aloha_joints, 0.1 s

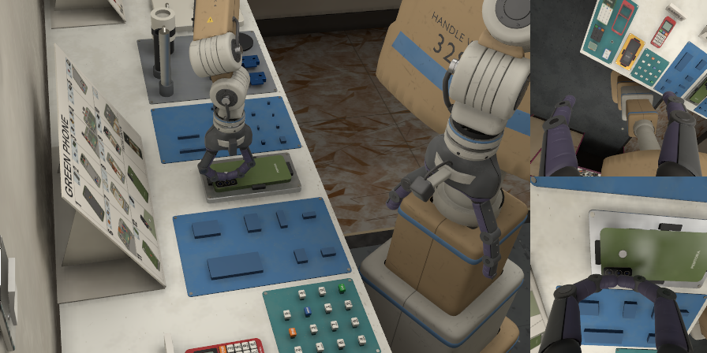R joints 63 63 -107 106 -52 -22 -24, 256 -393 34, 0 0 -100, -88 48 0, 0, tips 0 -8 130, 0 4 131. L joints 129 11 -107 90 -82 38 -104, 386 136 416, 0 0 -100, 0 -100 0, 126, tips 0 75 146, 0 -74 147. Torso joints 597. Base. Camera 1002 404 1096, -53 -49 -69, -72 69 6
[2.250, 0.188, -1.867, 1.567, -1.425, 0.659, -1.814, 1.00, 0.000, 0.075, 0.146, 0.000, -0.074, 0.147, 1.106, 1.091, -1.875, 1.854, -0.908, -0.393, -0.413, 0.00, 0.000, -0.008, 0.130, 0.000, 0.004, 0.131, 0.597, 0.000, 0.000, 0.000]

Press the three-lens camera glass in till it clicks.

[2.250, 0.187, -1.867, 1.567, -1.425, 0.659, -1.814, 1.00, 0.000, 0.075, 0.146, 0.000, -0.074, 0.147, 1.080, 1.073, -1.879, 1.817, -0.875, -0.392, -0.436, 0.00, 0.000, -0.007, 0.129, 0.000, 0.001, 0.129, 0.597, 0.000, 0.000, 0.000]
